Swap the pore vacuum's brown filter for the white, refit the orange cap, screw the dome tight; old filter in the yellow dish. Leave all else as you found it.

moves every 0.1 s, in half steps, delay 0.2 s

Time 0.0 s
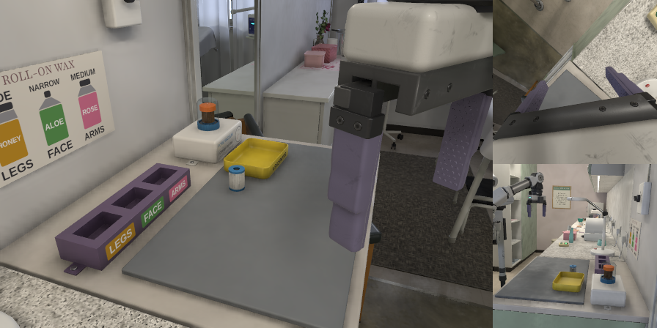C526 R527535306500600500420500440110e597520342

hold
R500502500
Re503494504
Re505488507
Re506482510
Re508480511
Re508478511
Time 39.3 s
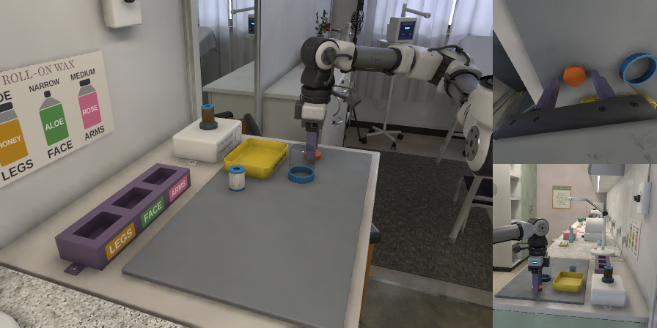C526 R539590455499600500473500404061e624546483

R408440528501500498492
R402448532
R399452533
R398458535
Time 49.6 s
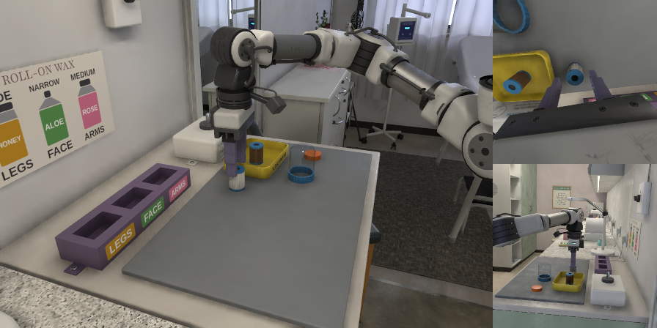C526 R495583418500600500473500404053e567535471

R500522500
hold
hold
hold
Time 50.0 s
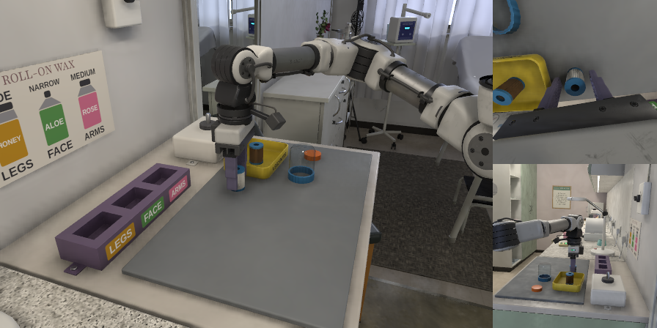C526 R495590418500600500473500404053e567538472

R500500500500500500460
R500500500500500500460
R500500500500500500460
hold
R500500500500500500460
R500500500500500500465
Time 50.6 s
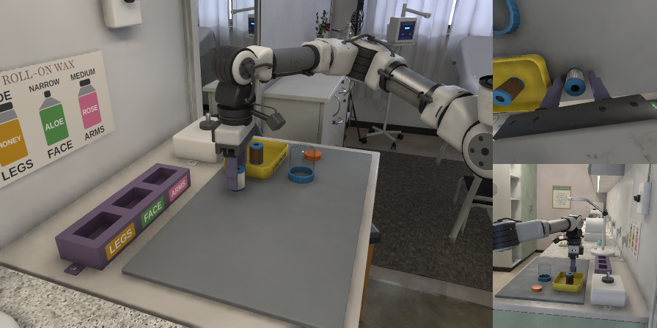C526 R495590418500600500473500404042e567538472

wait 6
R500482500
R499460502
R496430509500502500500
R491414522
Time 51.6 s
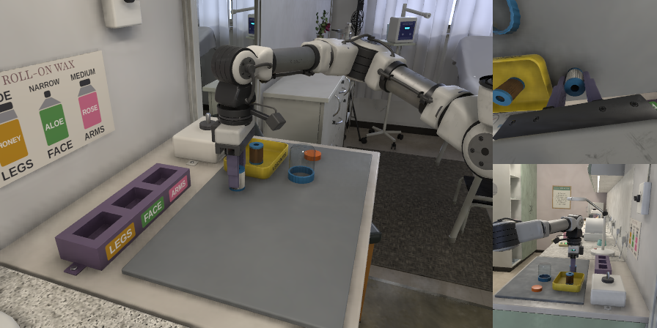C526 R495589418500600500473500404031e567538472

R483410548
R478424572500502500500
R472442589
R469454599
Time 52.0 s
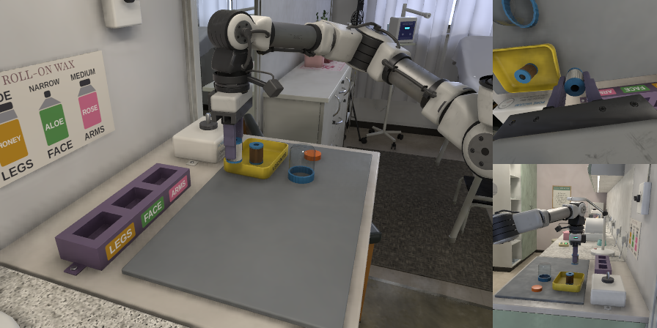C526 R493573423500600500472500404031e568532470

R467466604
R466474606500502500500
R465484608
R465488608502502501500
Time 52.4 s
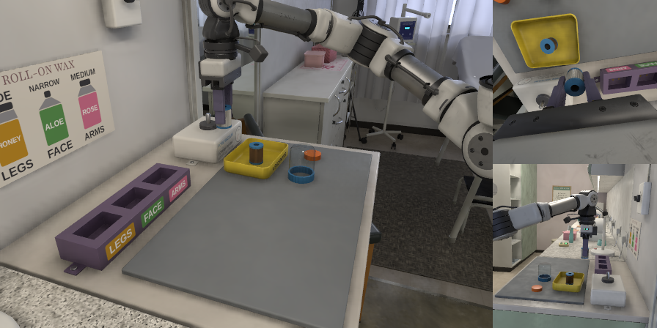C526 R487563441500600499471500404031e569529469

R466494606
R467500599
R473506578502502501500
R481510553
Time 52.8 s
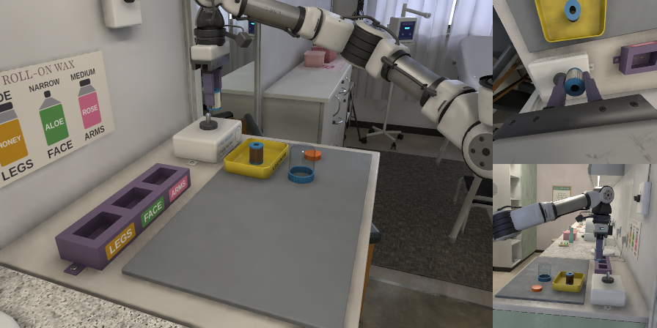C526 R480560463500600499470499405031e565530468

R490506524
R496504509
hold
hold
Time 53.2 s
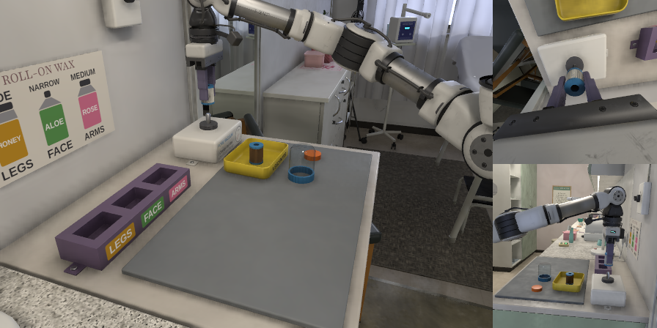C526 R476561475500600499469499405031e561531465

hold
R501514498
R501528498
R500538500
R500536500
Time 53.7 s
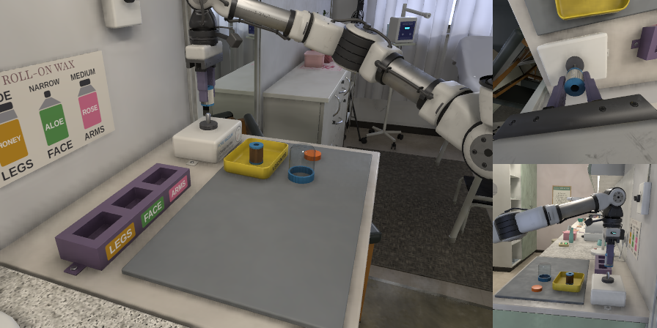C526 R476563474500600500469500405031e561531465

R500530500
R500526500
R500526500
R500528500
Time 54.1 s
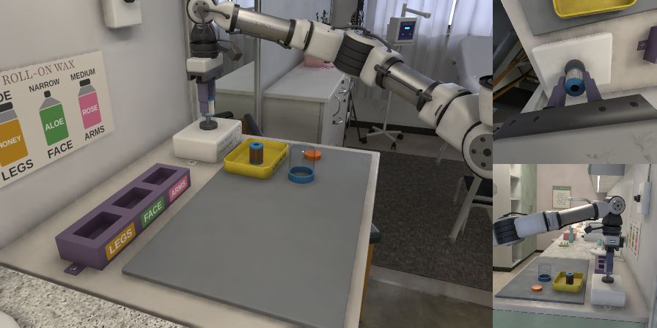C526 R476569475500600500469500405031e563535468

R500528500
R500526500
R500518500
hold
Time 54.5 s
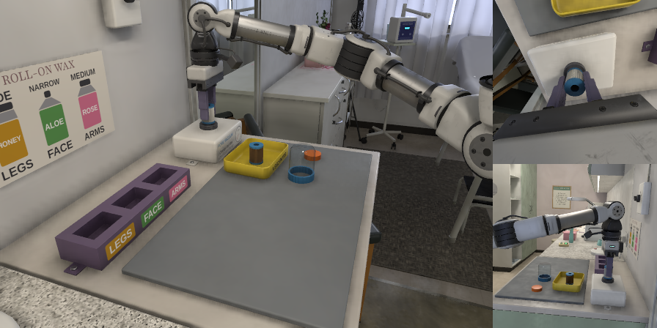C526 R476574475500600500469500405031e563537469

hold
R500508500
R500502500500500500522
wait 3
R500500500
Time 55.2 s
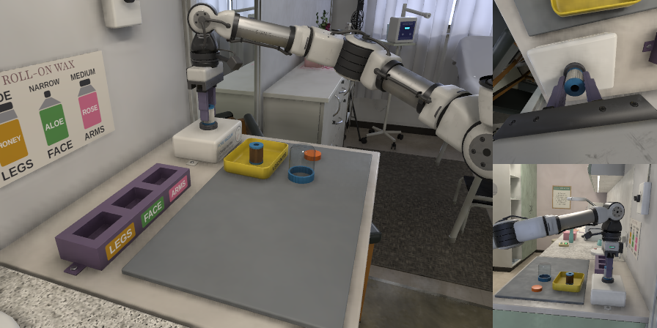C526 R476574475500600500469500405031e563537469

hold
hold
hold
R518494495
R539490488
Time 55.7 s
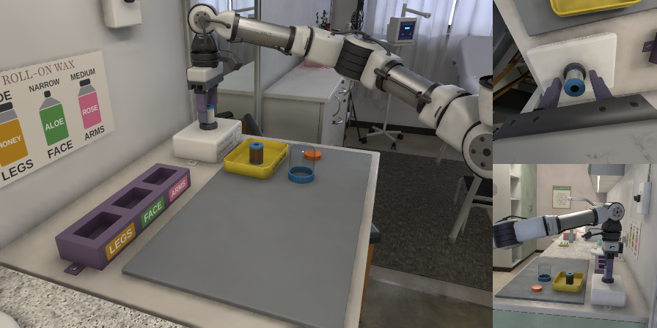C526 R476574474500600500469500405053e563537469

R571492479
R596500469e594490540
R611510465498500499500
R614514463498500499508
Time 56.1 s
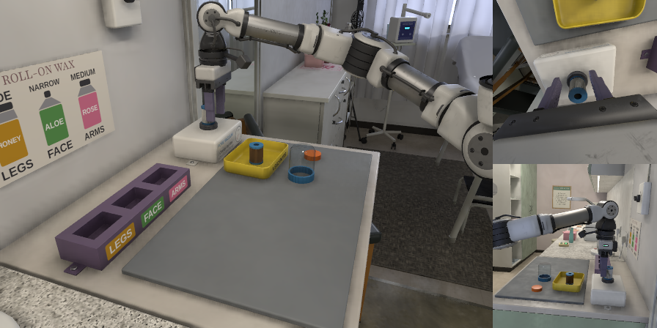C526 R483573472499600500469500405053e571536473

R614518463
R616520464
R616524464
R614528463
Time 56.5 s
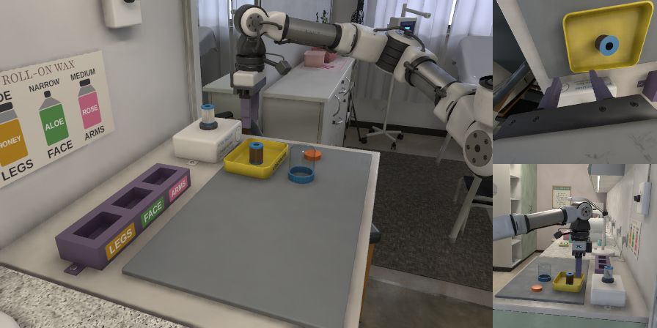C526 R505575466499600501469500405053e592536480

R609532464
R604534466
R579532474
R551528483
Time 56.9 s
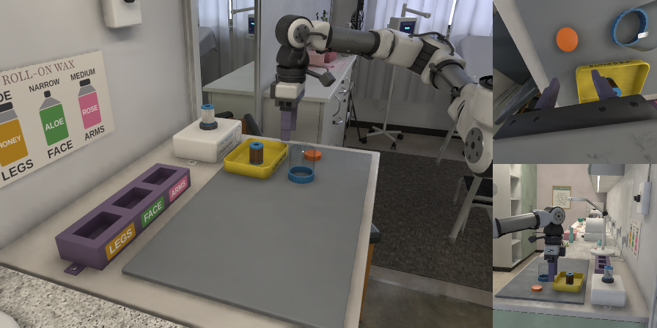C526 R528581459499600501469501405061e613540483

R524518492
hold
R502502501498500499500
hold
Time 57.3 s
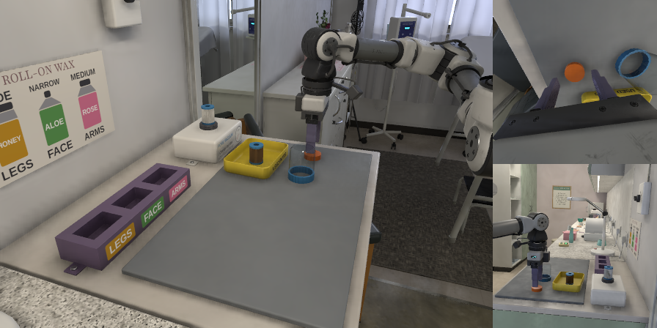C526 R540586455500600501469500405061e624543482

hold
R498510499
R498522499
R500530500
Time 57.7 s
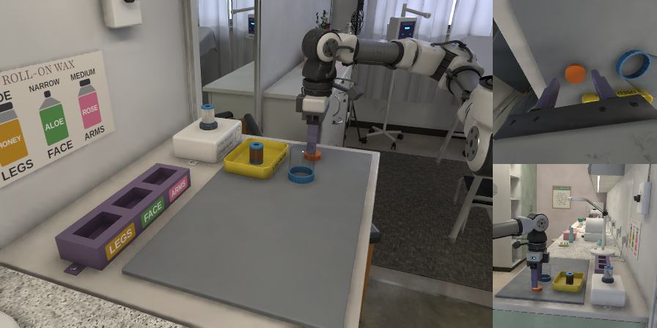C526 R540587455500600500469500405061e625544482

R502528501
R502518501
R500506500
hold
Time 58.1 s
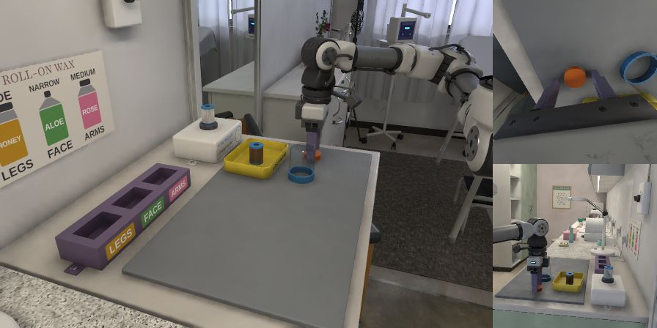C526 R540592455500600500469500405061e625546483

R500500500500500500460
R500500500500500500460
R500500500500500500460
hold
R500500500500500500460
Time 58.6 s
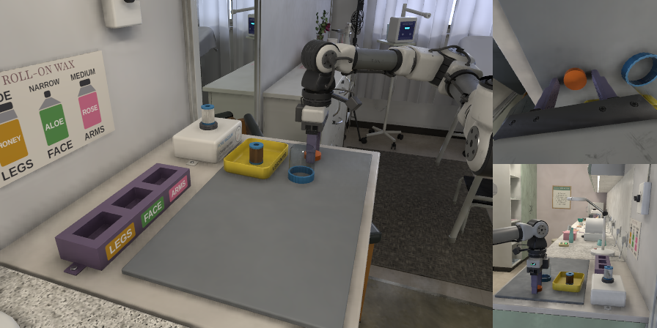C526 R540592455500600500469500405061e625547483

R500500500500500500460
R500500500500500500490
R500500500500500500490
R500500500500500500490
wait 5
R500480500
R495458502
R474434507
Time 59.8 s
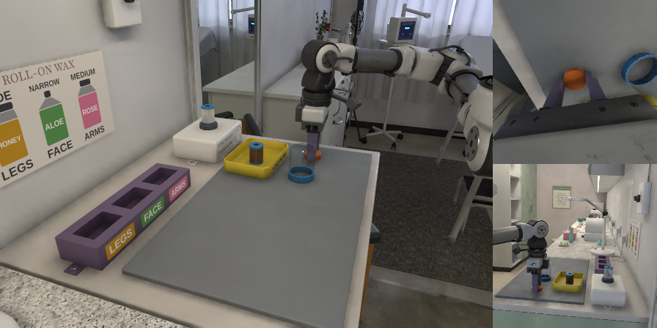C526 R540592455500600500469500405040e625547483

R450424516
R423426525
R408436528
R399446533
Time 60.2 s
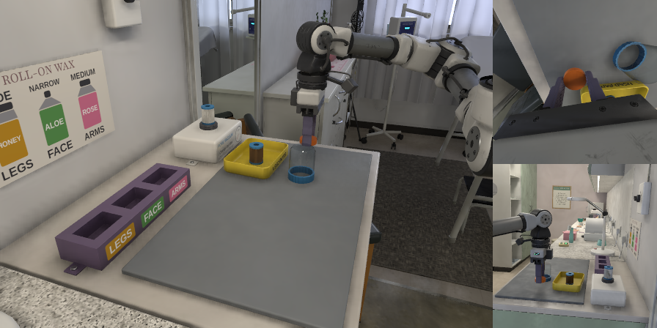C526 R535581457500600500469500405040e620541482

R395454533e402466485
R392462534502500501500
R391466536
R388472536
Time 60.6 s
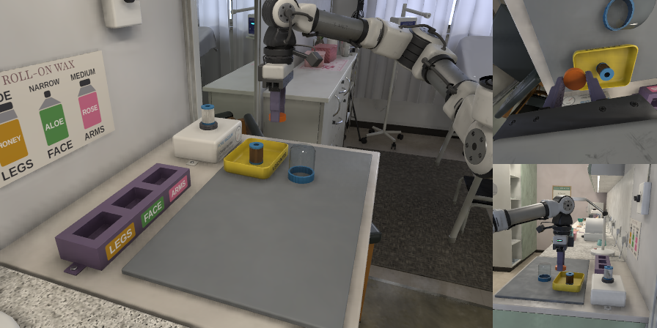C526 R516569462500600499469499405040e601534481

R388476536
R388482536
R396488534
R420500527
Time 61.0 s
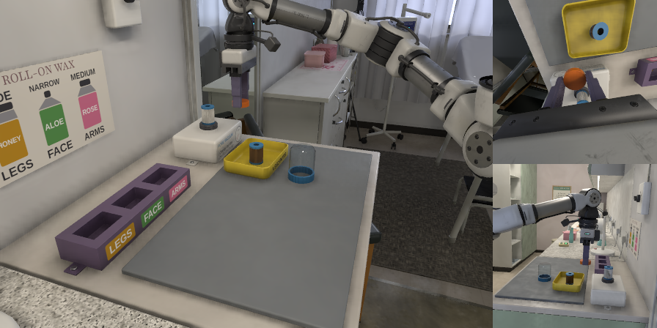C526 R494563469501600499469499405040e580531475

R446508520
R472510511
hold
R499502502
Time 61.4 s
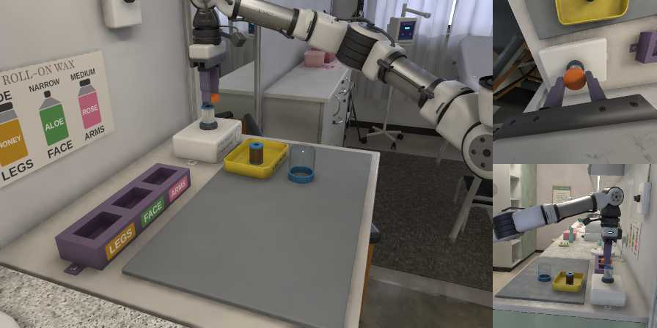C526 R477562474500600499469499405040e563531466

hold
hold
R500508500
R500516500
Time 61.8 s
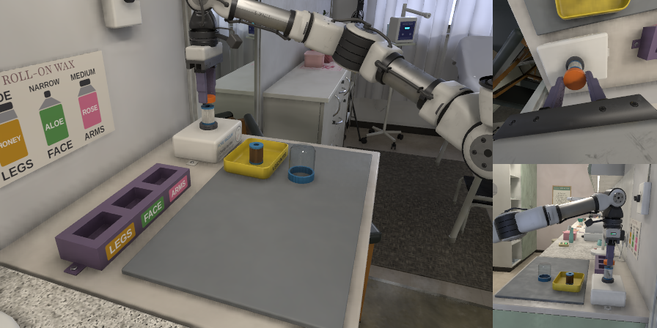C526 R476562475500600499469499405040e561531465

R500522500
R500518500
R500510500
R500504500
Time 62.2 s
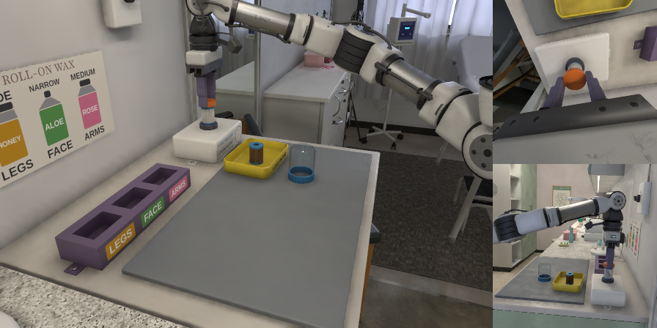C526 R476565475500600499469499405040e562532466

hold
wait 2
R500506500
R500514500503500499521
hold
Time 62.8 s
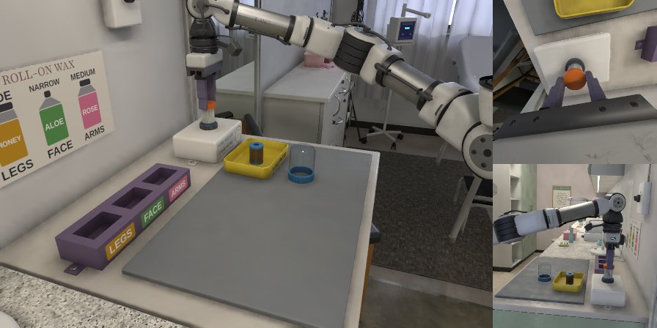C526 R476566475500600499469499405040e562533467

R500504500500500500500
hold
hold
hold
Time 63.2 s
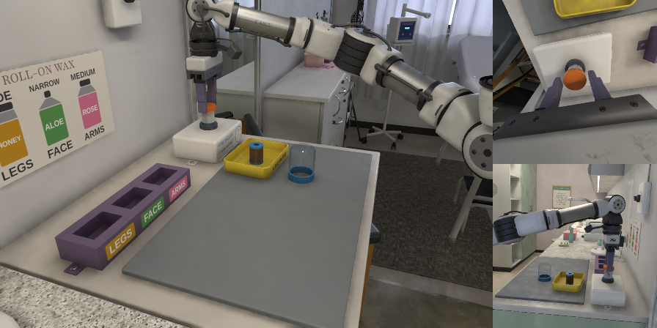C526 R476568475500600500469500405057e562534467

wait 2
R504482497
R508460493
R527440477
R547436459
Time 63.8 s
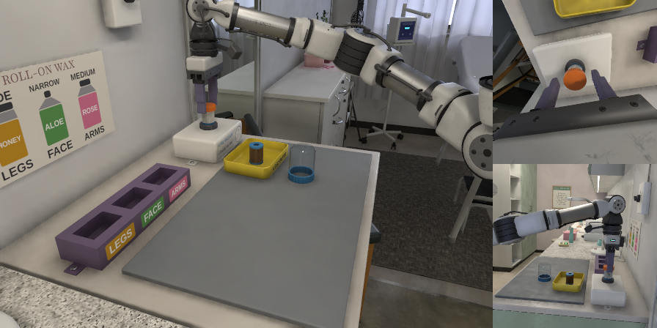C526 R476567475500600500469500405061e562533467

R570452439
R583478427500500500515
R590502422
R590514422498500499500
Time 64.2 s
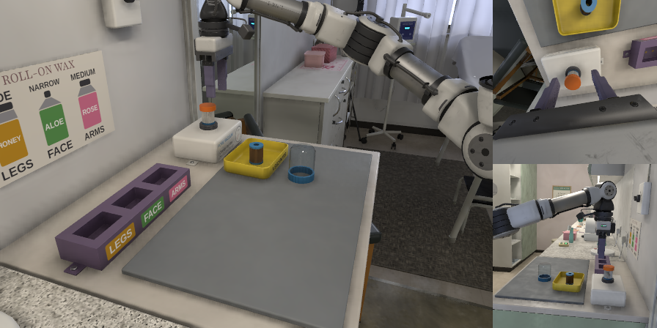C526 R484556467500600500469500405061e570527469

R590524422
R589532423e570502521
R589538423
R586540424
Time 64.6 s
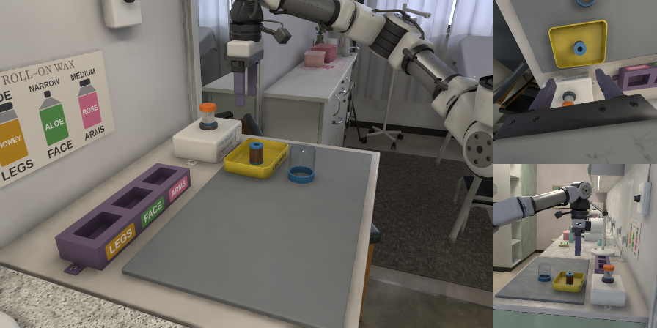C526 R502558452499600501469501405076e585527475

R585542426
R579542430
R563536444
R544526461
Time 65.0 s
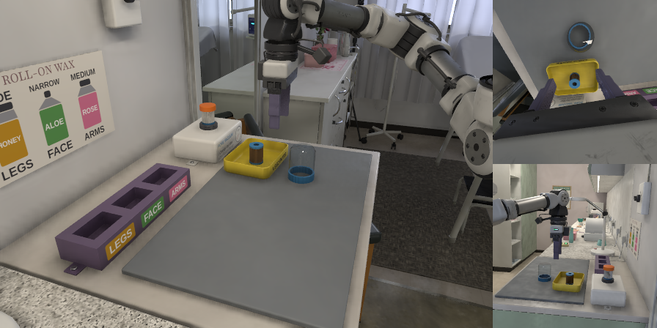C526 R520565438500600501469501405076e597528478

R523514480
hold
hold
hold
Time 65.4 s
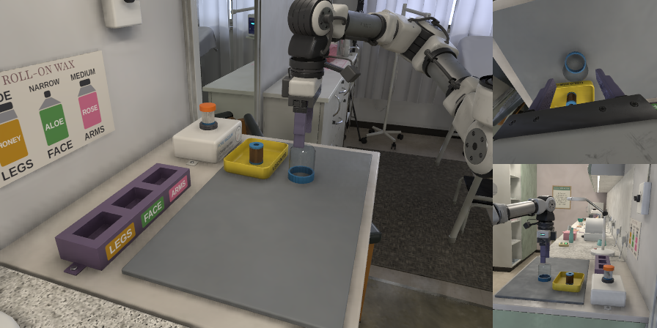C526 R529571429500600501469501405076e602530479

R500516500
R500534500
R500554500e503520508
R500564500e503524508
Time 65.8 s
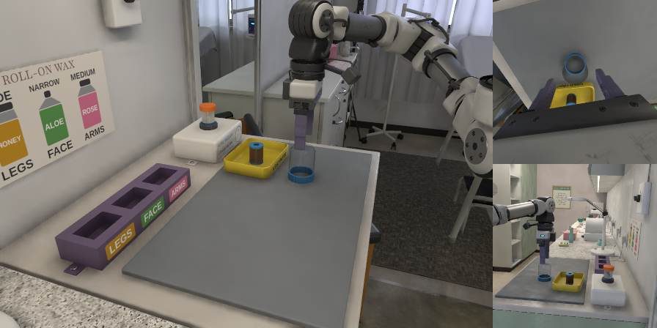C526 R529573429500600500469500405076e602530480

R500568500e502528510
R500566500e500530509
R500550500e499522506
R501534498e500514504
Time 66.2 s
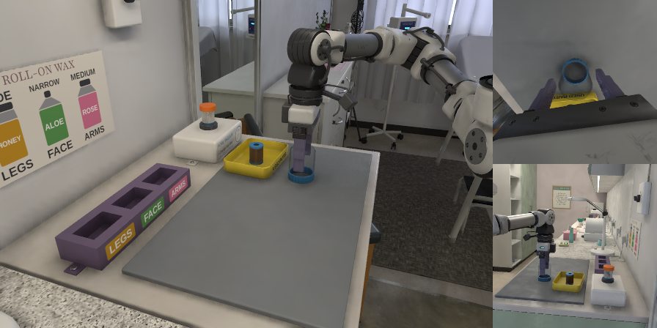C526 R529585429500600500469500405076e603535481

R501516498
hold
hold
R499498502498500499460
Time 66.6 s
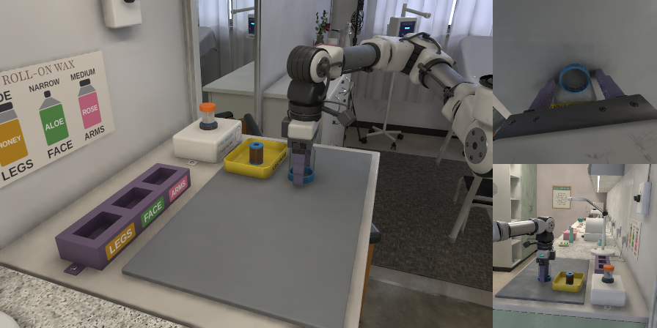C526 R530592429500600500469500405076e602538482

R499498502498500499460
R500500500500500500460
hold
R500500500500500500460
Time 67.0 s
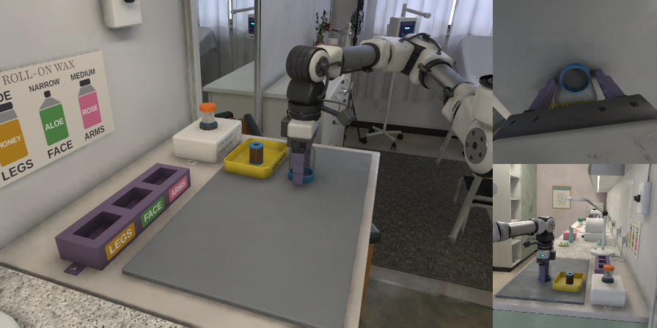C526 R529592429500600499469500405076e602539482

R500500500500500500460
R500500500500500500490
R500500500500500500490
R500500500500500500490
hold
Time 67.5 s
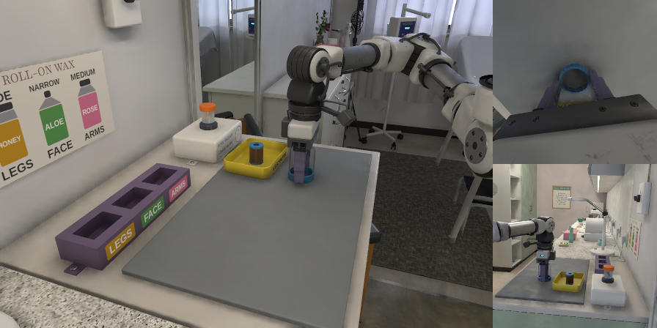C526 R529592429500600500469500405055e602539482

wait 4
R500482500
R497460501
R489430508
R480412517
R462410532
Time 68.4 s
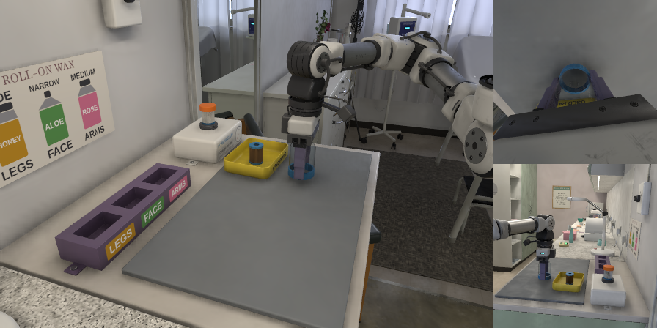C526 R529588429500600500469500405055e602537482

R445420549
R430434561
R424446568
R419456569e450482484
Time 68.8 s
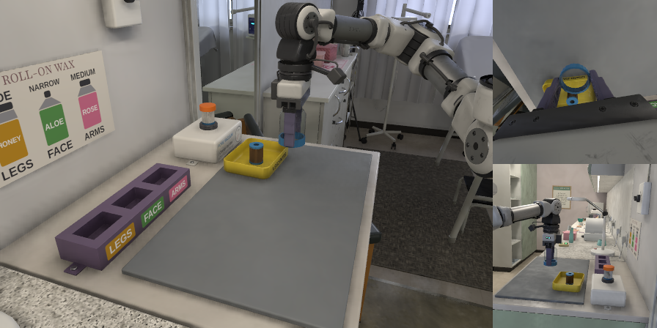C526 R522571435500600499470500405055e599531480

R418464571
R415468572
R415474574
R414480576
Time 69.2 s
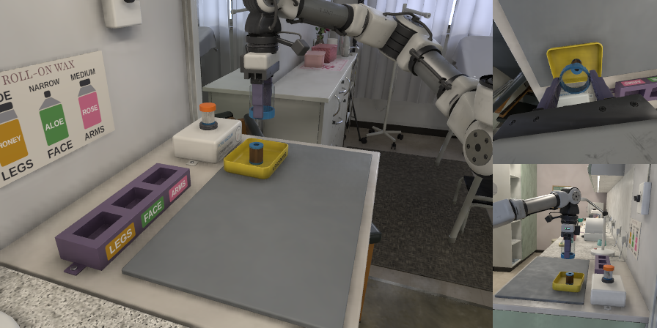C526 R507561448501600499470499405055e589528476

R414484576
R415490574
R419496569
R437506556
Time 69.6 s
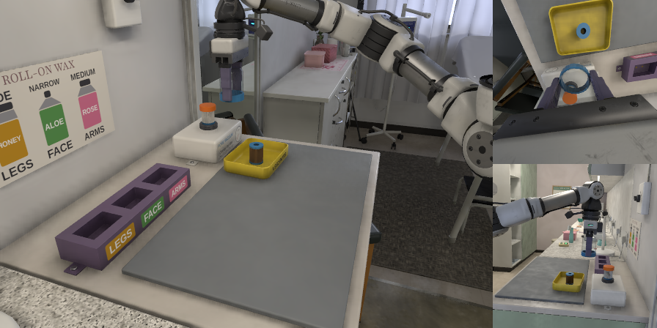C526 R490556463501600498470499405055e574527471

R457512537504500502500
R480512519
hold
R499502502
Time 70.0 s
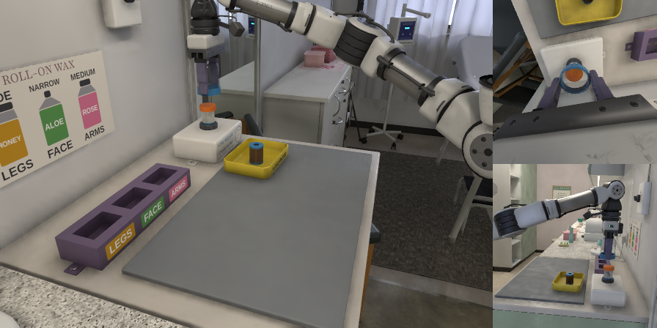C526 R477557474500600499470499405055e561528464

hold
hold
R500520500
R500540500
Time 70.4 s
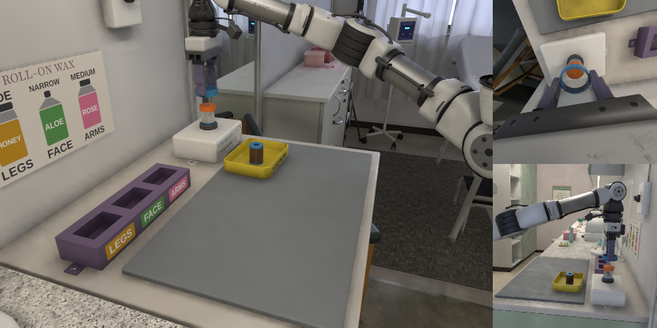C526 R476557475500600500470500405055e560529464

R500560500
R498564499
R500564500
R500556500
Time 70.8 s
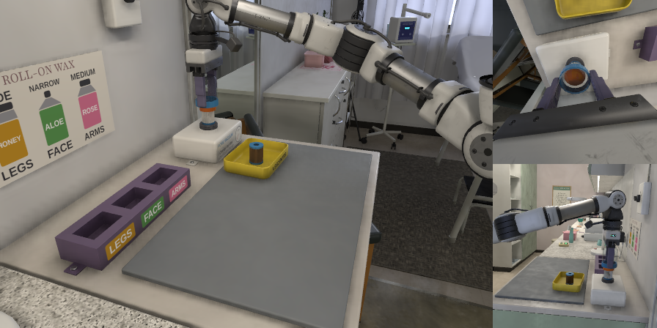C526 R476566475500600500470500405055e562532466

R500544500
R500530500
R500516500
hold
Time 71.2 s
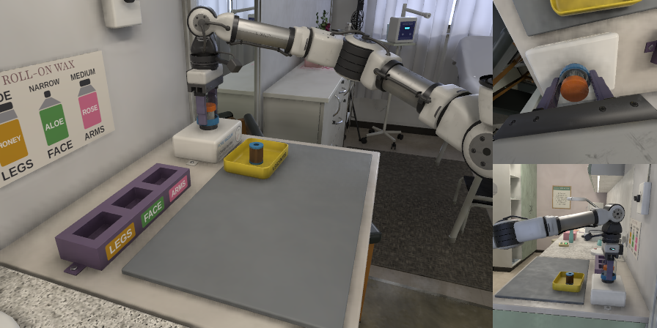C526 R476576475500600500469500405055e563537469

hold
R500506500500524500500
R500506500500550500500
R500506500500582500500
